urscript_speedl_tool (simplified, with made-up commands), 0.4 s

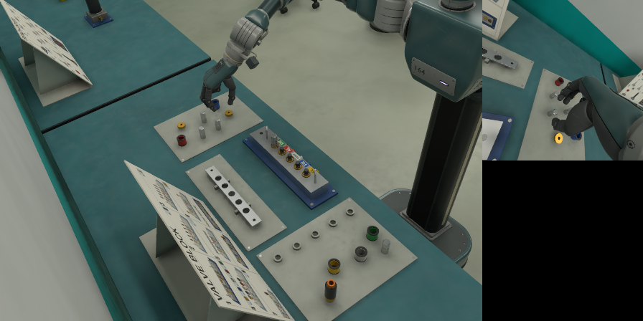R -146 816 1047, 0 100 0, -95 0 -30, 37, tips 15 21 125, 23 72 126, 6 73 125, -10 41 65, -22 39 59. Base. Camera 1733, -8 71 70, 99 11 0

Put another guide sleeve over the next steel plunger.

speedl(in_tool([-0.155, 0.108, 0.064, 0.01, -0.01, 0.29]), a=5)
rq_move(157)
set_thumb([0.000, 0.000, 0.000])
set_index([0.000, 0.000, 0.000])
set_middle([0.000, 0.000, 0.000])
set_ring([0.000, 0.000, 0.000])
set_little([0.000, 0.000, 0.000])
set_base([0.000, 0.000, 0.000])
